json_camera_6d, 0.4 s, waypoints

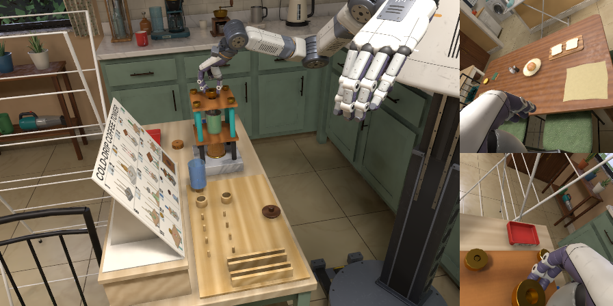R -65 -227 1260, 7 84 53, -87 -21 45, 34, tips 15 22 124, 24 71 126, 6 70 125, -10 43 56, -22 42 51. L 202 -83 520, 5 85 52, 76 -37 53, 96, tips 15 12 123, 21 -106 124, 4 -106 125, -13 -107 122, -28 -104 102. Base. Camera 773, -5 -85 -52
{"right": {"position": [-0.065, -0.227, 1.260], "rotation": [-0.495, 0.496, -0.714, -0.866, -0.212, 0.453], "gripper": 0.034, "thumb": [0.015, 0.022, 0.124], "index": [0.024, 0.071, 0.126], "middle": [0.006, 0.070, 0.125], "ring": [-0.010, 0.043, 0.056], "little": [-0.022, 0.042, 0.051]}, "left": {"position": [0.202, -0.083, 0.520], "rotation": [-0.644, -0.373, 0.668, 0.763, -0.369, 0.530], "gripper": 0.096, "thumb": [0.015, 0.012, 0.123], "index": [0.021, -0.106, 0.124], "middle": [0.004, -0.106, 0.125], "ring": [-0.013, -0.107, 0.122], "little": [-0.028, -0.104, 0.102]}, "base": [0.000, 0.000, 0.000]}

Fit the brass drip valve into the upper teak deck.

{"right": {"position": [-0.064, -0.218, 1.265], "rotation": [-0.495, 0.502, -0.709, -0.866, -0.212, 0.454], "gripper": 0.019, "thumb": [0.017, 0.039, 0.120], "index": [0.022, 0.060, 0.124], "middle": [0.007, 0.065, 0.123], "ring": [-0.010, 0.044, 0.055], "little": [-0.021, 0.042, 0.051]}, "left": {"position": [0.202, -0.083, 0.520], "rotation": [-0.644, -0.374, 0.668, 0.763, -0.369, 0.530], "gripper": 0.096, "thumb": [0.015, 0.012, 0.123], "index": [0.021, -0.106, 0.124], "middle": [0.004, -0.106, 0.125], "ring": [-0.013, -0.107, 0.122], "little": [-0.028, -0.104, 0.102]}, "base": [0.000, 0.000, 0.000]}
